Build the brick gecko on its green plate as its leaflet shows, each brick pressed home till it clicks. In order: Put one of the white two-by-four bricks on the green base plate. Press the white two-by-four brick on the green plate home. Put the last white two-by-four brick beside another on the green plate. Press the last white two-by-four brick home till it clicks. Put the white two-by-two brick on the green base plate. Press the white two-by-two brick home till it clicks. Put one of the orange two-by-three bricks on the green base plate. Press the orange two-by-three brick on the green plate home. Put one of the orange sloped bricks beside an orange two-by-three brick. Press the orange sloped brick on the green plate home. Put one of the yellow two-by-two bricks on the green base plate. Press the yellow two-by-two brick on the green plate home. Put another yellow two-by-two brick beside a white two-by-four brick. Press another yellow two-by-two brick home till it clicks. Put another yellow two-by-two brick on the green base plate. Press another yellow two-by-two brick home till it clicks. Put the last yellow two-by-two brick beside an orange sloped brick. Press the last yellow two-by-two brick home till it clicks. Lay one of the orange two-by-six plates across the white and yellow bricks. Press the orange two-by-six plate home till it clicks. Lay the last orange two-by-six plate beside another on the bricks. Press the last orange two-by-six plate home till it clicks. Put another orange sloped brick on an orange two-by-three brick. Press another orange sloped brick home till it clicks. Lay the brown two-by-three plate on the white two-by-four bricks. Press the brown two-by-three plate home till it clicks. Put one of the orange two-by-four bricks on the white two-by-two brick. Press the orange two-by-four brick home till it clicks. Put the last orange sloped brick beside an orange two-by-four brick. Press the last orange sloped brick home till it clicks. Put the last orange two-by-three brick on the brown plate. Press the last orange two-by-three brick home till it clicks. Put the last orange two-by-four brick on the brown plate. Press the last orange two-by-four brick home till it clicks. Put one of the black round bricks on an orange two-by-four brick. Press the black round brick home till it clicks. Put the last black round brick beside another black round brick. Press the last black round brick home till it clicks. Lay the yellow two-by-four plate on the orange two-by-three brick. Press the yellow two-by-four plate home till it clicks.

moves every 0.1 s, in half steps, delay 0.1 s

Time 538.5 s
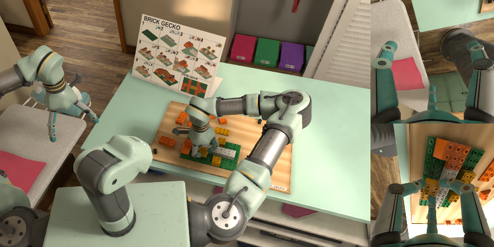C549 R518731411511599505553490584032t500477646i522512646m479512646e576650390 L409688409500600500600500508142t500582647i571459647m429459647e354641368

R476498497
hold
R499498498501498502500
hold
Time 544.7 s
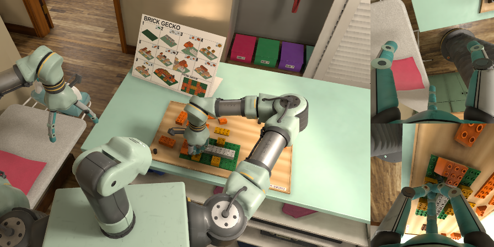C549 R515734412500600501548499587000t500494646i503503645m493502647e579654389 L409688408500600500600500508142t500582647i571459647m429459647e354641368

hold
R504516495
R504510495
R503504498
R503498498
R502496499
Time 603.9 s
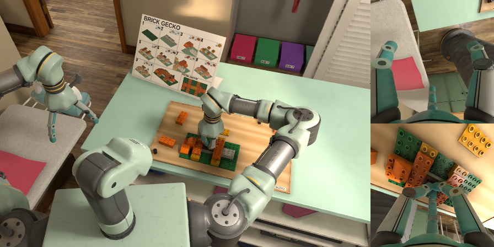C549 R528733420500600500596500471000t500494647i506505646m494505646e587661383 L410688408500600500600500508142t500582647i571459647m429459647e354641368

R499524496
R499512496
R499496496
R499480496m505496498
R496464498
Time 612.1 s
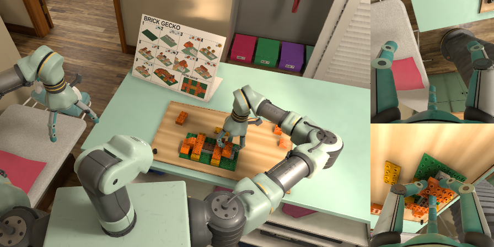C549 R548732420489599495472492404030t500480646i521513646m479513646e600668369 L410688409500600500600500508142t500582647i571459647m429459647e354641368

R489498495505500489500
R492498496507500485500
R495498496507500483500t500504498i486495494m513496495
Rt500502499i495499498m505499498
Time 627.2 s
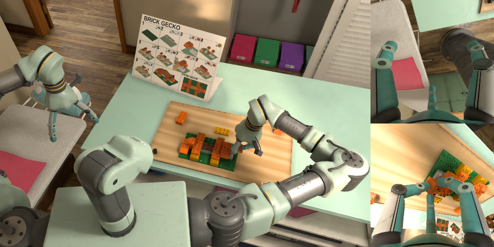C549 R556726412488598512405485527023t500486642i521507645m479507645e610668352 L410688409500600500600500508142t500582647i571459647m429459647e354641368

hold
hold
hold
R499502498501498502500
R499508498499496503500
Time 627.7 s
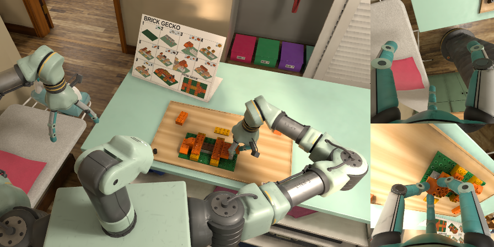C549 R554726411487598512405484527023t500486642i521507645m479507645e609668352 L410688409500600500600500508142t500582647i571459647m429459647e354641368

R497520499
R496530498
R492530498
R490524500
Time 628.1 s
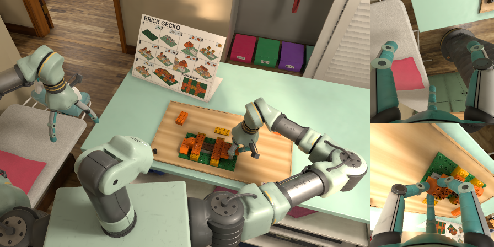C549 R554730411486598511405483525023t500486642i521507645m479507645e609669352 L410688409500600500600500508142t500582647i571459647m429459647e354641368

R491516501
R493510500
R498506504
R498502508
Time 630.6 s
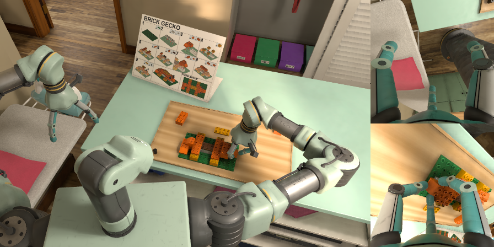C549 R554733412487599502404487527032t500481643i525509645m475509645e607671357 L410688409500600500600500508142t500582647i571459647m429459647e354641368

R482460503496500481500t500497504i496503501m504503501
R479464505497500478500t500499503m504502501
R481474504496502481500t500502501i496500500m504500500
R487484502498502487500t500505500i496498500m504498500
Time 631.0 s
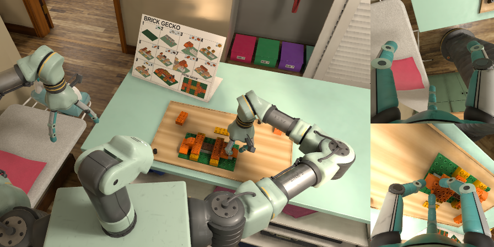C549 R552728413497600501404497527032t500477647i521512646m479512646e604668363 L410688409500600500600500508142t500582647i571459647m429459647e354641368

Rt500505500i496498500m504498500
Rt500505500i496498500m504498500
Rt500505500i496498500m504498500
Rt500505500i496498500m504498500
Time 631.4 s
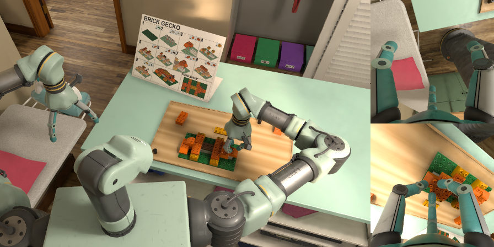C549 R551727413500600500404500527021t500483647i517510646m483510646e603668364 L410688409500600500600500508142t500582647i571459647m429459647e354641368

R499498498t500505500i496498500m504498500
Rt500505500i496498500m504498500
Rt500505500i496497500m504498500
Rt500505500i496497500m504498500
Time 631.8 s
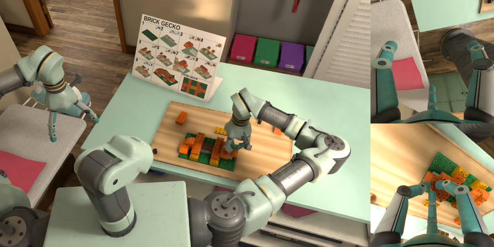C549 R551727413500600500404500527012t500489647i513508647m487508647e603668364 L410688409500600500600500508142t500582647i571459647m429459647e354641368

R501500497t500505500i496497500m504497500
Rt500505500i496498500m504497500
Ri495498500m504497500
Ri495498500m505497500
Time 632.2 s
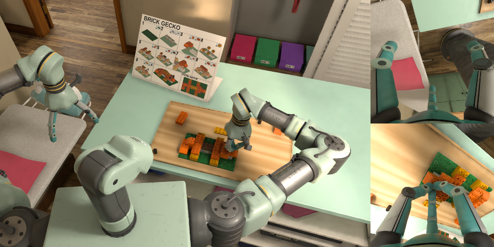C549 R552727413500600500404500527002t500494647i509505647m491505647e603668364 L410688409500600500600500508142t500582647i571459647m429459647e354641368

Ri495497499m505497499
Rt500505498i496497497m505497497
Rt500506497i494496496m506497496
R498500497
R496504498
R496510498
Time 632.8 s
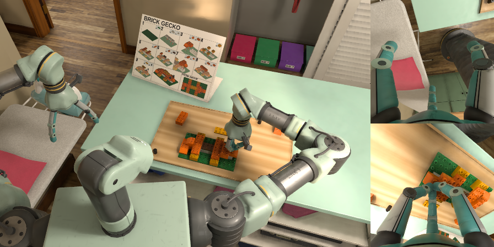C549 R551728413500600500404500527000t500495647i507505647m493505647e603668364 L410688409500600500600500508142t500582647i571459647m429459647e354641368

R497516499
R497516499
R499514498
Rt500504497i495497497
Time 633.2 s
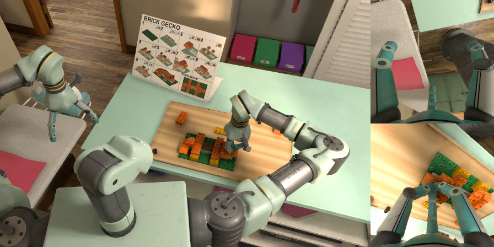C549 R551729413500600500404500527000t500494647i507504647m493504647e603669365 L410688409500600500600500508142t500582647i571459647m429459647e354641368

R501512497m505498498
hold
R501512497i496498498m504498498
hold
Rm504499498
Rt500504498i496499498
R502504496
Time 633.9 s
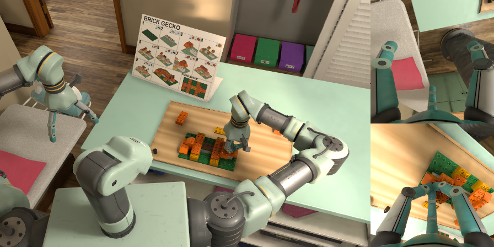C549 R551729413500600501404500528000t500494647i507504646m493504646e602669365 L410688408500600500600500508142t500582647i571459647m429459647e354641368

R502494496
R503482498497498499500i496499499
R504470499498496501500
R522466511500482500500m504498498
R552474532500458500500
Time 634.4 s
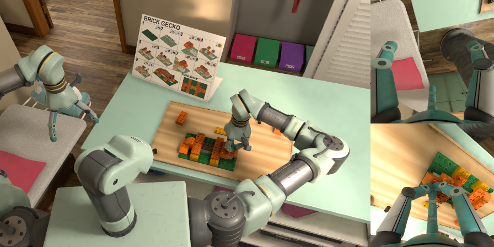C549 R552727414500600500403500526000t500494647i507505646m493505646e603668365 L410688409500600500600500508142t500582647i571459647m429459647e354641368

R585486555500434500500t500501499i498499499m501500499e503474498
R612494573500412500500t500489500i508504500m492505500e501472502
R629496584500400500500t500478501i518510501m482511501
R635496589502394499500t500476500i520512500m480512500
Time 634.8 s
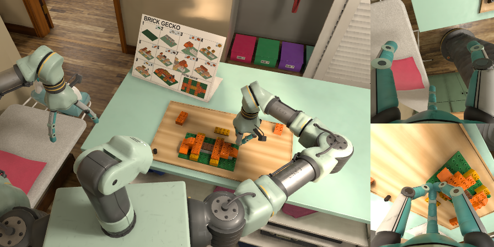C549 R564725422499600499400499492007t500489646i510506646m490507646e603664364 L410688409500600500600500508142t500582647i571459647m429459647e354641368

R637498588502394499500t500482499
R633502586503394501500t500492499i508505500m492504500
R631508584503396501500i503501500
R620518578502404499500
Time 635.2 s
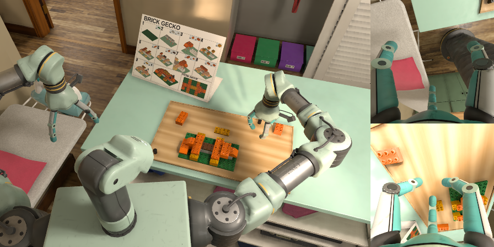C549 R585726437499600499420498440048t500468646i527517647m473517646e600662369 L410688409500600500600500508142t500582647i571459647m429459647e354641368

R604528566503416498500
R588534556503428498500t500501500m501499500
R562528540503448498500
R536516524502466499500
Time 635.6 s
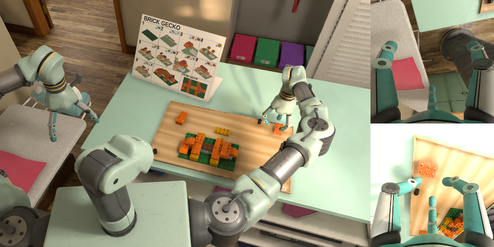C549 R602730448499600499454499411048t500468646i527516647m472516647e591664379 L410688409500600500600500508142t500582647i571459647m429459647e354641368

R517506510
hold
hold
R498496497
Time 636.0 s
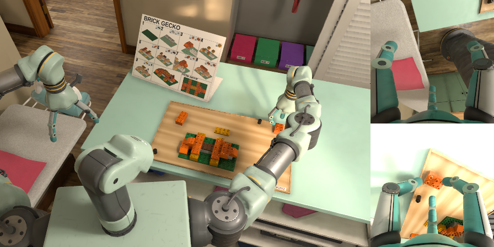C549 R605732450499600499463499407047t500468646i527516647m473516647e588665382 L410688409500600500600500508142t500582647i571459647m429459647e354641368

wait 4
R497494495
hold
R495494493
hold
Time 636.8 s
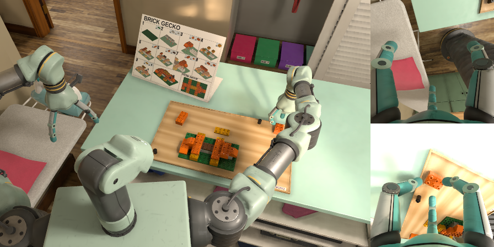C549 R605732450499600499463499407047t500468646i527516647m473516647e588665382 L410688409500600500600500508142t500582647i571459647m429459647e354641368

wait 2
R498496497
hold
R498504497502502499500
R497514495
R498532494501502497500
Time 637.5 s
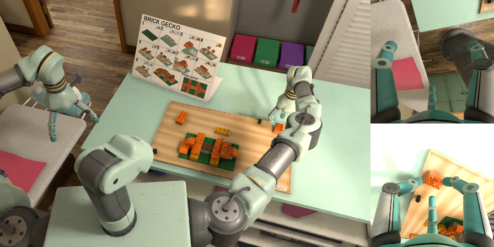C549 R605732450499600500463500407047t500468646i527516647m473516647e589665381 L410688409500600500600500508142t500582647i571459647m429459647e354641368

R498544494t500502500i497498500m503498500
R498540494t500511500i490494500m510494500
R498528497
Rt500503499i495497498m505497498
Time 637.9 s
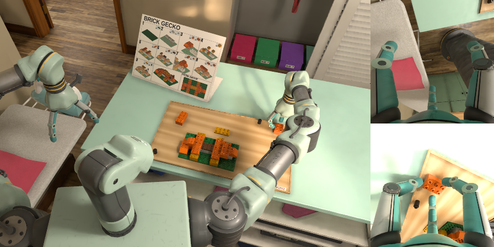C549 R605739450500600500463500407036t500474646i523513647m478513647e588669381 L410688409500600500600500508142t500582647i571459647m429459647e354641368

Rt500505497i490495495m510495495
Rt500510495i484492491m516492491
hold
Ri484493493
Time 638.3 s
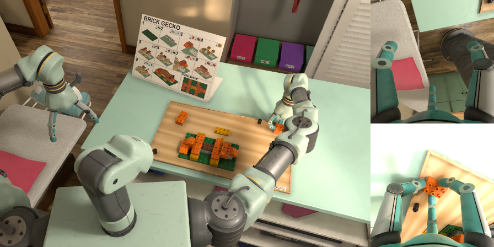C549 R605740450500600500462500407031t500477645i522511646m479511645e588669382 L410688409500600500600500508142t500582647i571459647m429459647e354641368

hold
R497494495
R486480490500494500500
R471462486502484499500i484494493m516494493
R443438474502466499500
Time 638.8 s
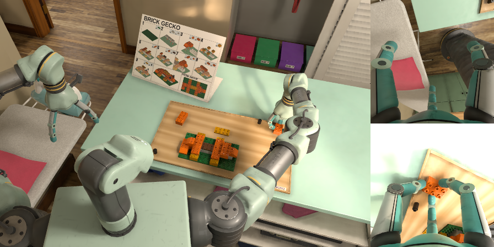C549 R605739449500600500464500407031t500477645i521511646m479511645e589669381 L410688409500600500600500508142t500582647i571459647m429459647e354641368

R417418461501448497500e546460451
R394408449502434496500
R370420439501416494500
R348440432500402493500
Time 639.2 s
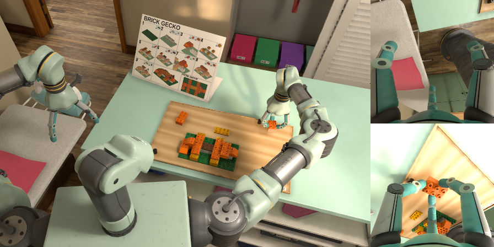C549 R590726443502600502496502400031t500477645i521511646m479511645e598661372 L410688409500600500600500508142t500582647i571459647m429459647e354641368

R331466425499390491500
R323482421499384491500
R321494417497384492500
R321498417496384491500
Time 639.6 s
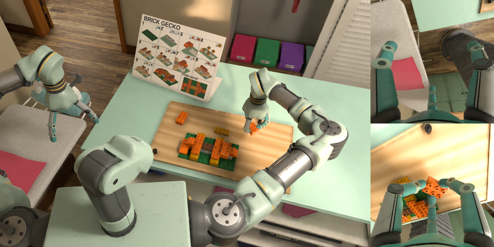C549 R567722433506600504546501411031t500477645i521511646m479511645e599658370 L410688409500600500600500508142t500582647i571459647m429459647e354641368

R324512418493386490500
R333522424493392490500
R367524439494414492500
R409518456497440495500i483495493m516495493
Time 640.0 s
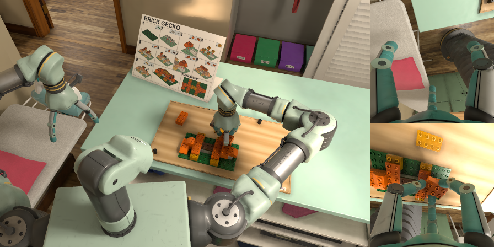C549 R538725420509599506590494458031t500477645i521511646m479511645e591657379 L410688409500600500600500508142t500582647i571459647m429459647e354641368

R450510474499466498500
hold
R493500493498494501500
hold
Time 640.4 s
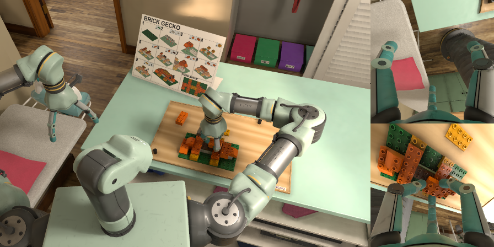C549 R532726417510599507596493471031t500478645i521512646m479511646e589657381 L410688409500600500600500508142t500582647i571459647m429459647e354641368

hold
hold
hold
hold
hold
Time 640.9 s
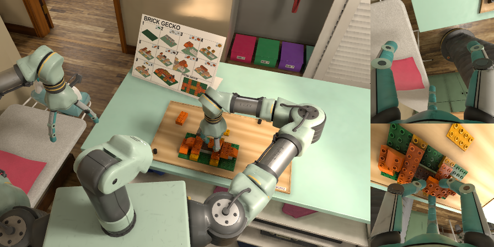C549 R532726417509599506596493472031t500478645i521512646m479512646e588657381 L410688409500600500600500508142t500582647i571459647m429459647e354641368

R502498499m517495493
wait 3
R499500498502500499500
R499504498502498499500
R500512500
R502520499502498499500
R502522499
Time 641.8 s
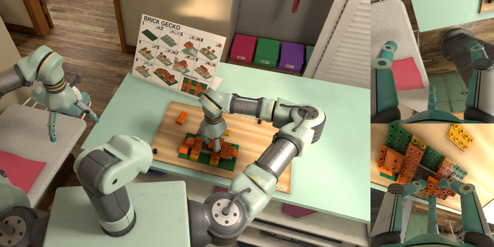C549 R532727418510599507596493472031t500478645i521512646m479512646e588658382 L410688409500600500600500508142t500582647i571459647m429459647e354641368

R502518499
R502512499
R502508499
R504502499
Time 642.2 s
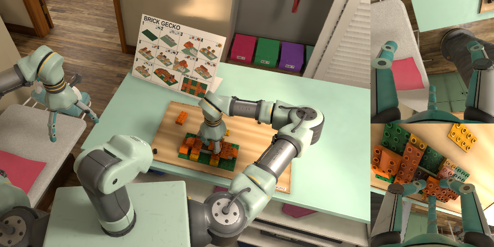C549 R533731418510599507596492473031t500478645i521512646m479512646e588659382 L410688409500600500600500508142t500582647i571459647m429459647e354641368

R508500502t500507497i482494493m518495493
R509500503496500505500
R508500504492500510500
R507500503490500514500
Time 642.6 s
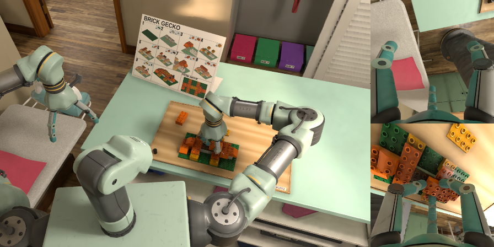C549 R533731418509599507596493473031t500478645i521512646m479512646e589659381 L410688409500600500600500508142t500582647i571459647m429459647e354641368

R506500501490500514500t500505498i486495494m513496495
R503500501494500512500t500502499i495498498m505499498
Rt500499500i501500500m499500500
Rt500498500i502501500m498501500
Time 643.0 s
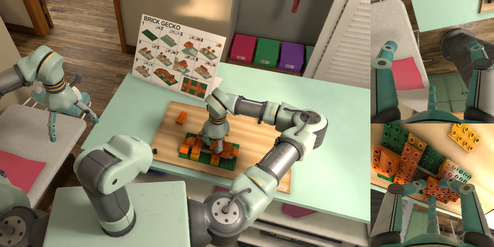C549 R534731419502600502596498473032t500478645i522513646m479512646e591661379 L410688409500600500600500508142t500582647i571459647m429459647e354641368

Rt500497500i503502500m498502500
Rt500497500m498502500
hold
hold
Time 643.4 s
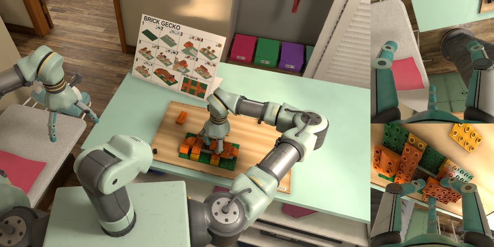C549 R534731419501600501596499473040t500474645i525515646m475514646e591661379 L410688409500600500600500508142t500582647i571459647m429459647e354641368

Rt500498501i501501500m499501500
R499490496t500497501m499501500
R499482496t500497501m499501500
R504470495498500501500t500497501
R505464494t500503501i497498501m502498501
R507468495m503498501
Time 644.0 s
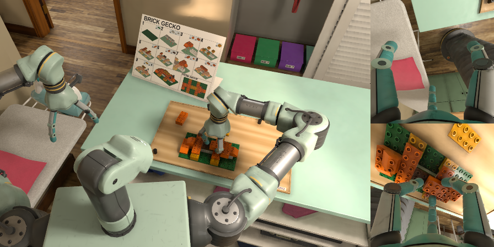C549 R534729419501600501596500473043t500470646i526515646m475515646e592660378 L410688409500600500600500508142t500582647i571459647m429459647e354641368

R505478497t500505500i496498500
Rt500505500i495497500m505497500
R501494497t500505500i495497500m505497500
Rt500505500m505497500
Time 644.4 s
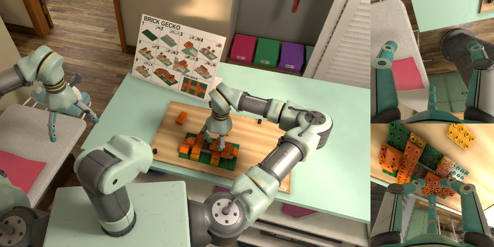C549 R535726418500600500596500473033t500476647i521513647m478513647e592658378 L410688409500600500600500508142t500582647i571459647m429459647e354641368

Rt500505500i495497500m505497500
Rt500505500i495497500m505497500
Rt500505500i495497500m505497500
Rt500505500i495497500m505497500
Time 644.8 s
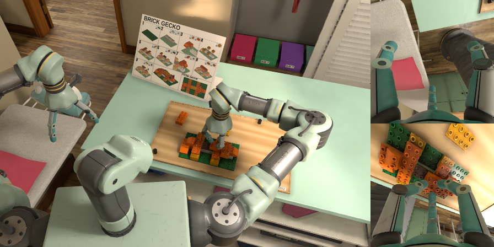C549 R535726418500600500596500473020t500483647i516509647m484509647e592658378 L410688409500600500600500508142t500582647i571459647m429459647e354641368

Rt500505500i495497500m505497500
Rt500505500i495497499m505497499
Rt500505500i495497499m506497499
Rt500505500i495497500m505497500
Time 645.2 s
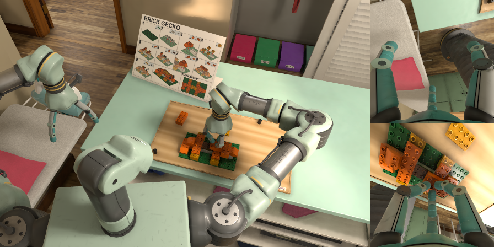C549 R535726418500600500596500473009t500488647i511507647m489506647e592658378 L410688409500600500600500508142t500582647i571459647m429459647e354641368

Rt500505500i496497500m504497500
Rt500505500i496497500m504497500
Rt500503499i496497498m504497498
R501502497t500505497i494496496m507496496
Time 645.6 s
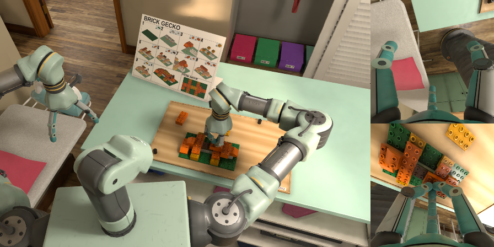C549 R535726418500600500596500473000t500493648i507504648m493504648e592658378 L410688409500600500600500508142t500582647i571459647m429459647e354641368

R502506499t500506497i493496496m507496496
R502516499
R502522499
R502526499
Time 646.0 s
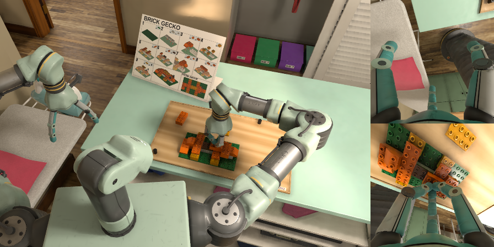C549 R535727418500600500596500473000t500493647i507504647m494504647e592659378 L410688409500600500600500508142t500582647i571459647m429459647e354641368

R502530499
R502528499497500499500
hold
Rt500505498i494497498m506497498
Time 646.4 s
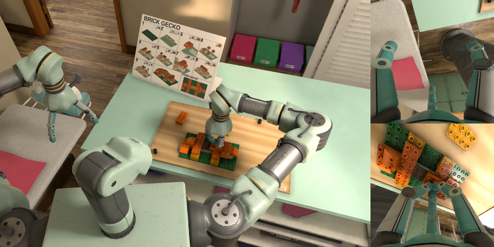C549 R535728418500600501596500473000t500493647i506504646m494504646e592660378 L410688408500600500600500508142t500582647i571459647m429459647e354641368

hold
Ri495497498
Rm506497498
hold
R502514499t500504498m505497498
R502498499
R502482499
